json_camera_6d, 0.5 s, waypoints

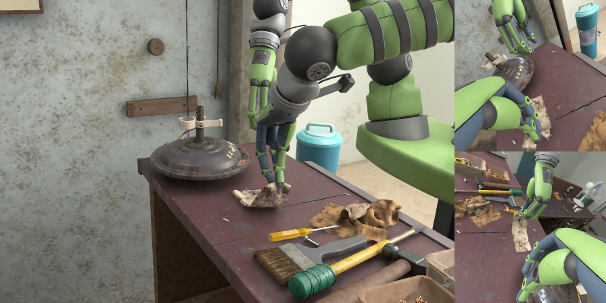R 77 -67 1022, 1 89 45, -31 43 -85, 28, tips 15 20 147, 23 62 144, 6 62 144. L 89 46 833, 2 95 30, 45 26 -85, 0, tips 15 -34 146, 23 -43 144, 6 -46 144. Camera 430, 2 -93 -37
{"right": {"position": [0.077, -0.067, 1.022], "rotation": [0.951, 0.132, -0.279, -0.309, 0.426, -0.850], "gripper": 0.028, "thumb": [0.015, 0.020, 0.147], "index": [0.023, 0.062, 0.144], "middle": [0.006, 0.062, 0.144]}, "left": {"position": [0.089, 0.046, 0.833], "rotation": [0.891, -0.155, 0.427, 0.453, 0.258, -0.853], "gripper": 0.000, "thumb": [0.015, -0.034, 0.146], "index": [0.023, -0.043, 0.144], "middle": [0.006, -0.046, 0.144]}}

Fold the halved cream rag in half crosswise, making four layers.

{"right": {"position": [0.077, -0.067, 1.022], "rotation": [0.951, 0.130, -0.280, -0.308, 0.437, -0.845], "gripper": 0.028, "thumb": [0.015, 0.019, 0.147], "index": [0.023, 0.062, 0.144], "middle": [0.006, 0.062, 0.144]}, "left": {"position": [0.086, 0.032, 0.836], "rotation": [0.891, -0.156, 0.426, 0.453, 0.258, -0.853], "gripper": 0.000, "thumb": [0.016, -0.042, 0.145], "index": [0.022, -0.039, 0.142], "middle": [0.006, -0.042, 0.143]}}
